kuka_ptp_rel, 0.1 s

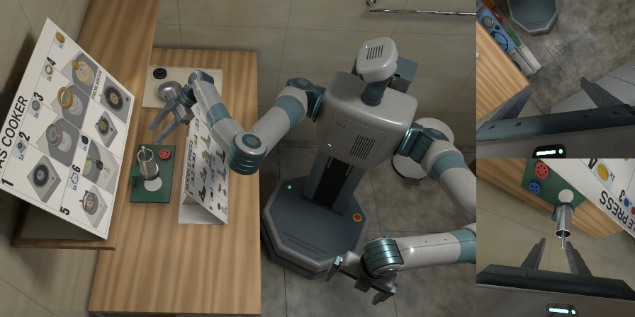R joints 109 -1 83 134 116 89 81, 422 -638 296, 56 -43 -71, 60 80 0, 52. L joints 119 28 -101 82 115 -97 53, 645 162 347, 0 0 -100, 0 100 0, 128. Torso joints 655. Base. Camera 1101 -14 1505, -50 -22 -84, -45 89 4

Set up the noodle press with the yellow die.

R: PTP_REL {A1 0.69, A2 3.57, A3 -0.43, A4 0.03, A5 -1.08, A6 1.48, A7 -3.23}
